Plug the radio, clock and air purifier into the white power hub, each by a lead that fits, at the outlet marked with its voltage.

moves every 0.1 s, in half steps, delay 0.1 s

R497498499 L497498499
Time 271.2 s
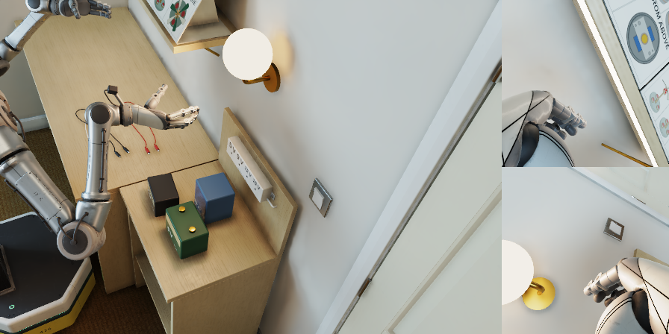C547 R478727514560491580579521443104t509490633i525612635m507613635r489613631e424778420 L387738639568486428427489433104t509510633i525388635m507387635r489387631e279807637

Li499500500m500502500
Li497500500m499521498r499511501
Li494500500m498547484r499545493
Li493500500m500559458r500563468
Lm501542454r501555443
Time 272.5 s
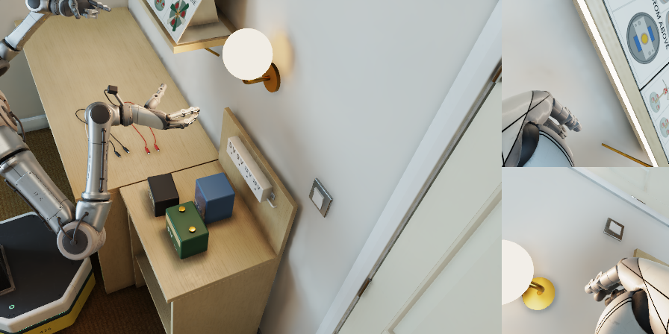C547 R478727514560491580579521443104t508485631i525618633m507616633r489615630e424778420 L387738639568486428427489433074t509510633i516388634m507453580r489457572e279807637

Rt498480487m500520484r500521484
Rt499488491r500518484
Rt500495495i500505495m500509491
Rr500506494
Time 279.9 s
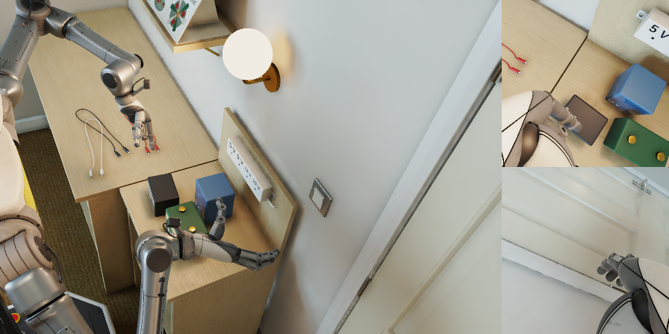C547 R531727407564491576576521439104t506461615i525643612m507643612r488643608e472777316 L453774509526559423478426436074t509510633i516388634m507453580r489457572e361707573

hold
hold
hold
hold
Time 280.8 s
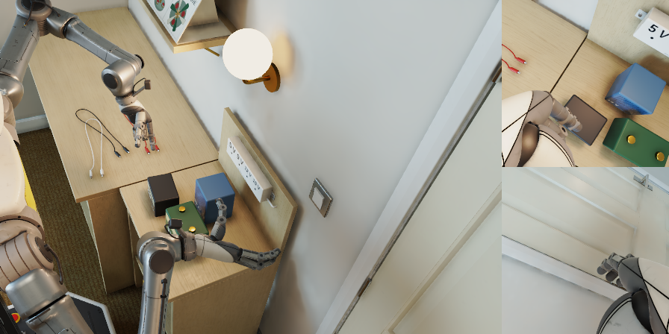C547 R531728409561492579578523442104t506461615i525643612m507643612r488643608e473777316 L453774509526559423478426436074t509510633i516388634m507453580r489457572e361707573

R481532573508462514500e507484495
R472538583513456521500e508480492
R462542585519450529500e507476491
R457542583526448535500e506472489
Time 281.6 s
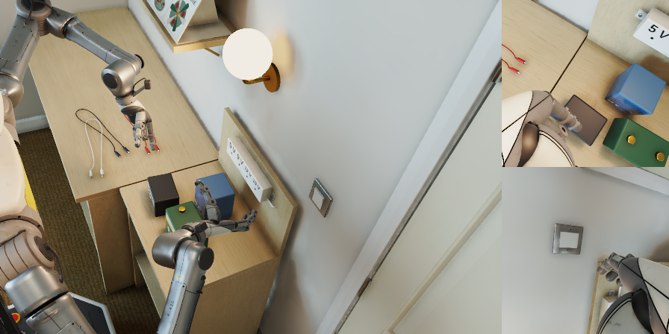C547 R517743441511476596576565507104t506461615i525643612m507643612r489643608e475769314 L453774509526559423478426436074t509510633i516388634m507453580r489457572e361707573

R529504501556486565500e505458485
R559504480558498567500e505458485
R588506456559512564500e503460486
R614514430560526559500e503462488
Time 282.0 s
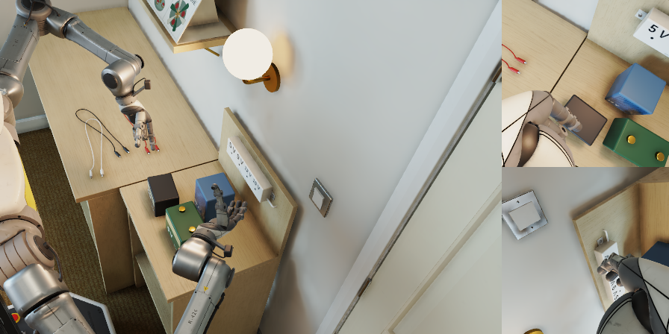C547 R523743443519445581537581547104t506461615i525643612m507643612r489643608e476762311 L453774509526559423478426436074t509510633i516388634m507453580r489457572e361707573

R626524408557538552500e502466488
R629534385551544544500e498474490
R626542367546550537500e496480491
R610544358540552529500e500478494
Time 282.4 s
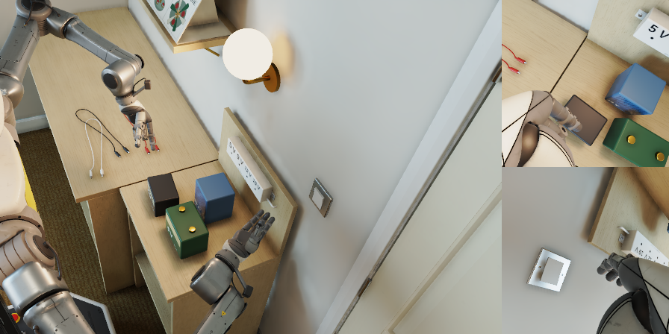C547 R551748423559433545522567571104t506461615i525643612m507643612r489643608e476754308 L453774509526559423478426436074t509510633i516388634m507453580r489457572e361707573

R593542359533552521500e500482496
R572536368528548514500e498488494
R551528385521540509500e498490496
R533520408515532505500e503492501
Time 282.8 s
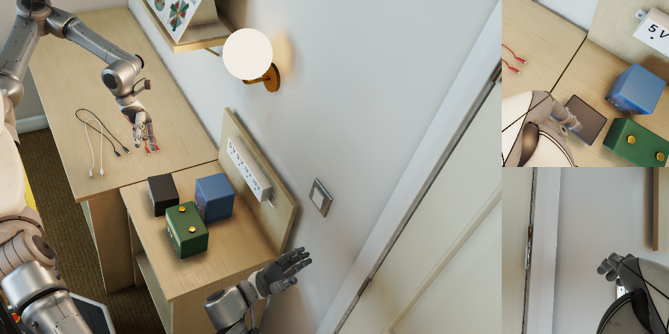C547 R572757392578438504538553576104t506461615i525643612m507643612r489643608e475749305 L453774509526559423478426436074t509510633i516388634m507453580r489457572e361707573

R519512438510522504500e503496503
R508504468505512502500
hold
hold
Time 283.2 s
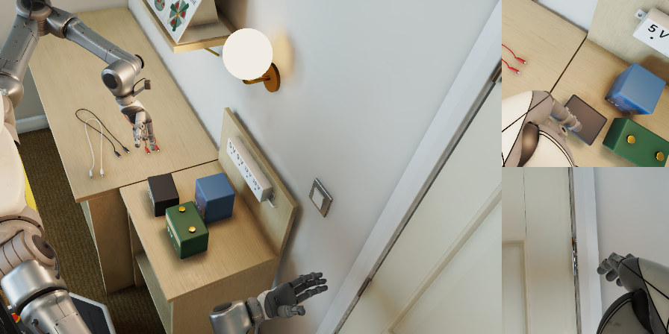C547 R578760377579440487549548573104t506461615i525643612m507643612r489643608e475747304 L453774509526559423478426436074t509510633i516388634m507453580r489457572e361707573

hold
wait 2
R496496500
R496494500
hold
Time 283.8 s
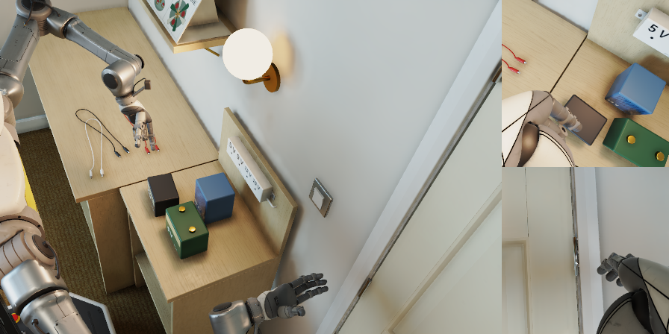C547 R578760377579440486549548573104t506461615i525643612m507643612r489643608e475747304 L453774509526559423478426436074t509510633i516388634m507453580r489457572e361707573

R496496500
hold
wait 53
R495500504501500502500t500501500i500499501 L497502503t500498501i500503501
R483504522504500509500t500504503i500495505m500496504r500497504 L494514516507506501500t501494501i500508501
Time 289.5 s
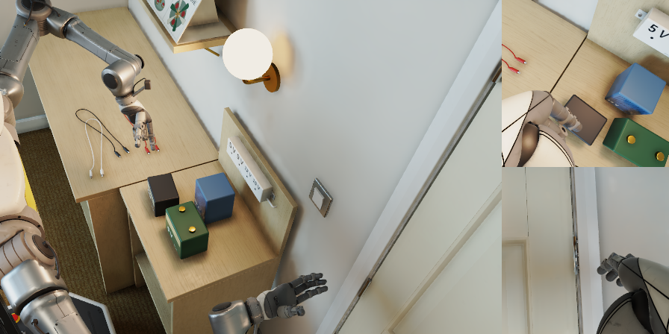C547 R577760377579440486549548573104t506461615i525643612m507643612r489643608e474747304 L453774509526559423478426436074t509510633i516388634m507453580r489457572e361707573

R471510545505498517500t501507506i500492508m500493508r500493507 L490530532513514501500t501491501i500511501
R456514566506496526500t500507507i500489509m500490509r500490510 L485546547520518500500t502490500i500511500
R448518583508496534500t500504504i500493505m500489509r500489509 L481558558525522503500t501493500i500510499
R444522589508496536500t500502503i500494505m500494505r500495504e528510530 L481562562527524502500i500510496
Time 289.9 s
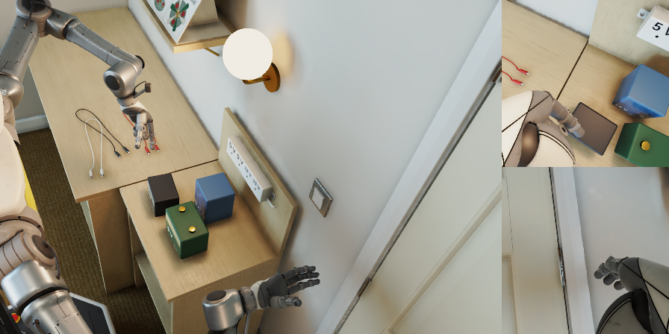C547 R573763386586451485542551575104t506468621i525635619m507636619r489637615e475748306 L452780515519566427473432432060t510502635i516399635m507453580r489457572e360709573

R443524591511494537500t500504503i500501500m500500499r500496503e533510536 L481564562526524500500t501498499i500510493
R443522591511494537500t499506504i500497502m500500499 L481564562528524499500t501494499i500510490
R444522589509496537500t500499500m500498501r500499501 L481562562527524497500t502491496i500510492
R446522588509496537500t500501501i500499501m500501500 L481562562526524495500t502490493i500510495
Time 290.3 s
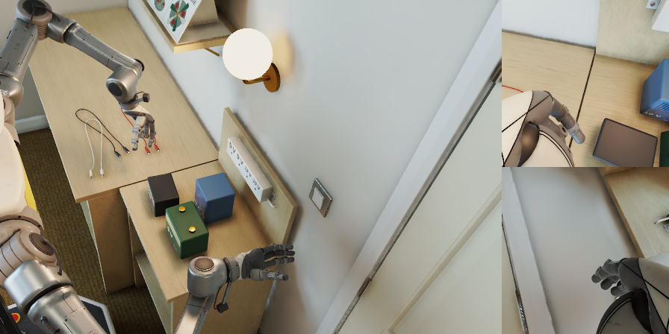C547 R561769405596477486525555580104t507472625i525631622m507632622r489630621e482751313 L447795529506579439460446426047t511496634i516414628m507453580r489457572e358712574

R447522590512494538500t499505502i500496502m500499500 L478564561527524493500t503490490i501510498
R447522590512494538500t499515506i500492504m500497501 L478562561527522493500t503490492i501505500e496512502
R446522588509494537500t499516506i500490504m500495502 L480562561527522491500t502490495i500505500
R448522587509494537500t498511504 L480564561527524491500t501492498i500504500
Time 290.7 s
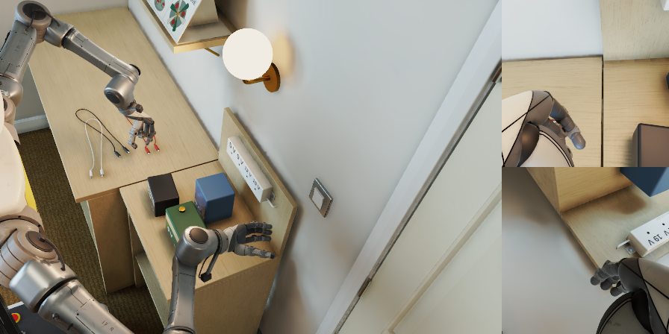C547 R550776425599505489506553585104t507478628i525626625m507630623r489630621e489755325 L443810544499589455445462426028t514482624i517425623m507453580r489457572e356716574

R448522587511496537500t499489495i500506498m500501501e535510572 L477566559526524489500t501493499
R448522589512496538500t498490495i500506498m500502499e532510576 L478564561525524487500t501495500
R450522588510494539500t498497499i500502500m500501500 L477562559524524485500i500501500
R450522588510494539500t499495497i500502499m500501500 L477562559522522484500t501496500
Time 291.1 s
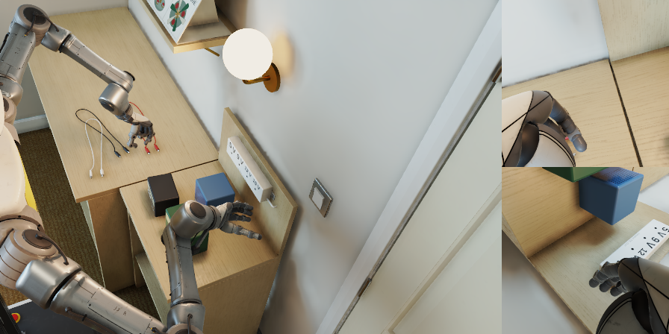C547 R539783444594532494490546588104t507478628i525625626m507628625r489630621e497758340 L439824558499596472429480432017t516473622i518428624m507453580r489457572e353720575

R451522586511494537500i500503499 L479558554520522485500i501504499r500500499
R450522586511494537500i500504498 L483546542516518487500t500499500i500501500r501500500
R451524586512494538500 L488532529513512490500t500498500i500502500r500500499
R451524584512494538500 L495514513t500499500i499499500r500500501
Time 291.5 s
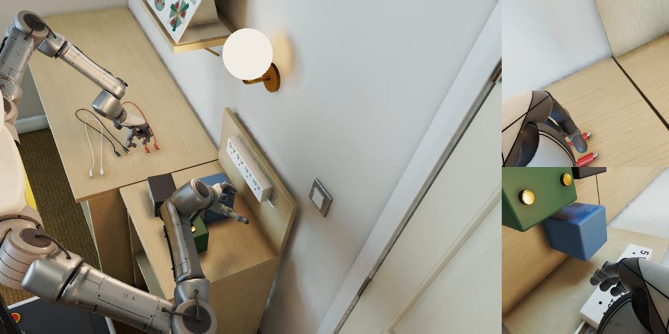C547 R528789464582557501474535590104t507474626i525628625m507629625r489630621e500762357 L435837571505599485418496443012t516470622i518430623m507453580r489457571e349726575

R452524583511494537500 L498502501i500499500
R453524585511494537500
R453526585511494537500
R454524582511494537500 Lr500500499
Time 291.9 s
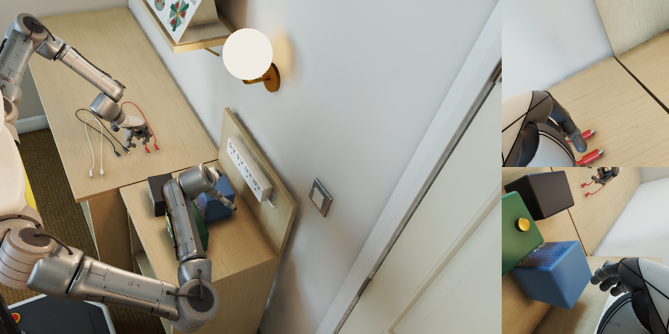C547 R517796484563577509463519591104t507474626i525629625m507629625r489630621e501766372 L434839573507599488416499445012t516469622i518429623m507453580r489457572e348728575

R460522575510496533500
R468518557509496527500
R478512540508496518500
R488506518
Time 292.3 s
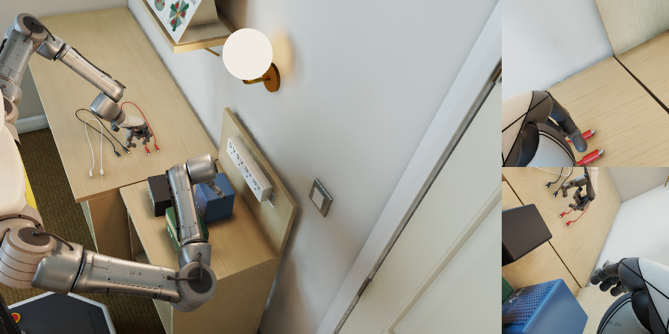C547 R507801501542590515457504590104t507474626i525629625m507629625r489630621e499770385 L434839573507599488417500445012t516469622i518429623m507453580r489457571e348728575

R495500504503500503500
hold
hold
L499498498
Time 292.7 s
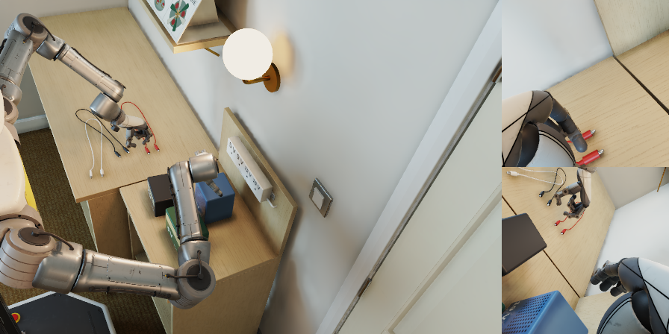C547 R505802504538591518457500590104t507474626i525629625m507629625r489630621e498771387 L434839573507599488417500445012t516469622i518429623m507453580r489457571e348728575

hold
R502500495
L500496496
R502498495
R500498496
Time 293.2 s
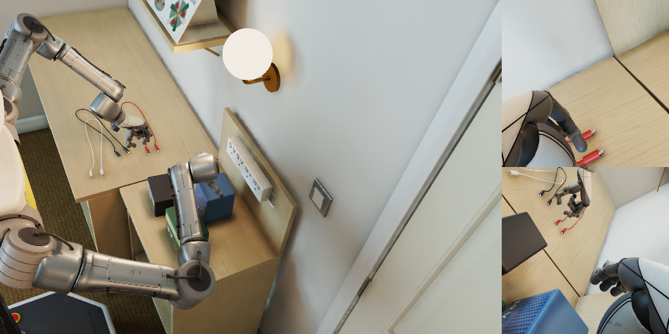C547 R506803503538591518457500590104t507474626i525629625m507629625r489630621e498771387 L434839573507599488417500445012t516469622i518429623m507453580r489457571e348728575

hold
hold
R505514511
R512530523
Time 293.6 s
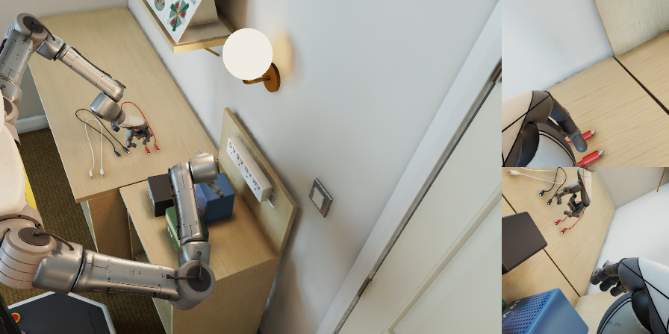C547 R506803503538591518457500590104t507474626i525629625m507629625r489630621e498771386 L435839573507599488417500445012t516469622i518429623m507453580r489457571e348728575

R513542527
R512546523
R507544512
R502542504
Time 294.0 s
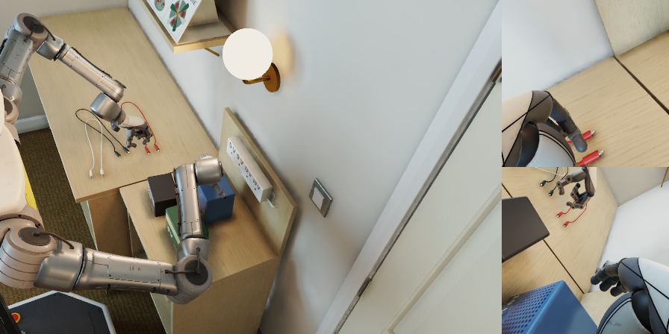C547 R509812509537591517457501590104t507474626i525629625m507629625r489630621e496774392 L435839573507599488417499445012t516469622i518429623m507453580r489457571e348728575

R499542498
R497540499
R499538498
R499534498
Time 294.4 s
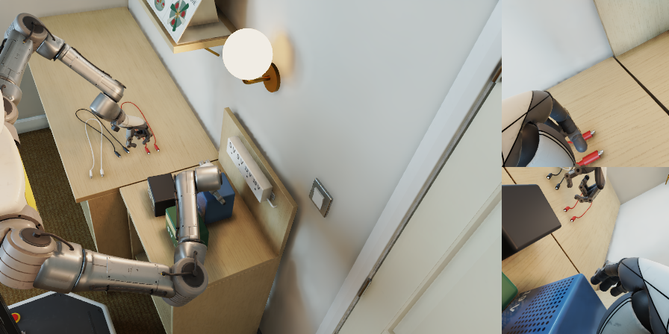C547 R509822510538591518457500590104t507474626i525629625m507629625r489630621e493778392 L435839573507599488417500445012t516469622i518429623m507453580r489457571e348728575

R498520496
hold
hold
hold
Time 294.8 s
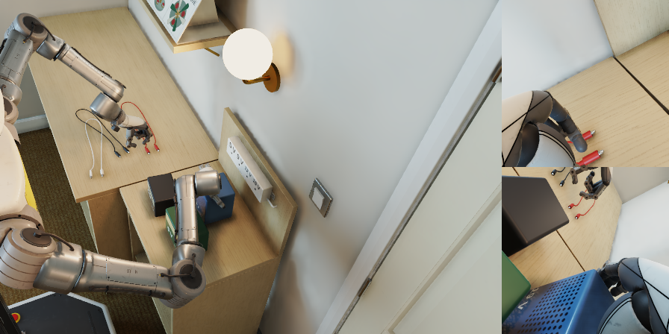C547 R509826510538591518457500590104t507474626i525629625m507629625r489630621e492781392 L435839573507599488417500445012t516469622i518429623m507453580r489457571e348728575

Rt500502500i500498501m500498501r500498501
Rt501506502i500495504m500495504r500495504
Ri500495504
Rt501505502i500495503m500495503r500496503
Rt500499500i500493504m500495504r500495503
R499498498t500498499i500499500m500495503r500495503
